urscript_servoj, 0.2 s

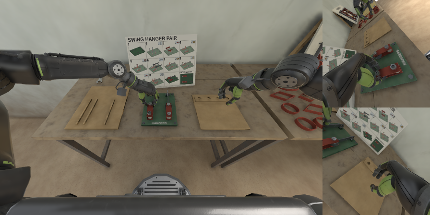R joints 122 77 -113 124 79 -62 36, 435 -287 119, -1 -1 -100, 97 25 -1, 24, tips 15 27 124, 24 66 125, 6 66 125, -10 40 66, -21 39 59. L joints 111 36 -121 99 130 -36 -39, 472 59 53, 0 -3 -100, -19 98 -3, 23, tips 15 -28 125, 24 -66 125, 6 -66 125, -10 -40 66, -21 -39 60. Torso joints 328. Base. Head 0 50. Camera 99 0 463, 64 0 -77, 0 -100 0
servoj([2.1224, 1.3420, -1.9637, 2.1699, 1.3848, -1.0906, 0.6342]) # right
rq_move(190) # right
set_thumb([0.015, 0.027, 0.124]) # right
set_index([0.024, 0.066, 0.125]) # right
set_middle([0.006, 0.066, 0.125]) # right
set_ring([-0.010, 0.040, 0.066]) # right
set_little([-0.021, 0.039, 0.059]) # right
servoj([1.9336, 0.6206, -2.1099, 1.7252, 2.2612, -0.6279, -0.6798]) # left
rq_move(195) # left
set_thumb([0.015, -0.028, 0.125]) # left
set_index([0.024, -0.066, 0.125]) # left
set_middle([0.006, -0.066, 0.125]) # left
set_ring([-0.010, -0.040, 0.066]) # left
set_little([-0.021, -0.039, 0.060]) # left
set_torso([0.328])
set_base([0.000, 0.000, 0.0000])
set_head([-0.0008, 0.8708])

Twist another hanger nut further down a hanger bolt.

servoj([2.1232, 1.3394, -1.9628, 2.1680, 1.3861, -1.0918, 0.6341]) # right
rq_move(191) # right
set_middle([0.007, 0.067, 0.125]) # right
set_ring([-0.010, 0.041, 0.066]) # right
set_little([-0.022, 0.039, 0.059]) # right
servoj([2.0568, 0.5924, -2.2628, 1.8237, 2.1670, -0.4392, -0.3955]) # left
rq_move(196) # left
set_index([0.024, -0.065, 0.125]) # left
set_little([-0.021, -0.040, 0.059]) # left
set_base([0.000, 0.000, 0.0002])
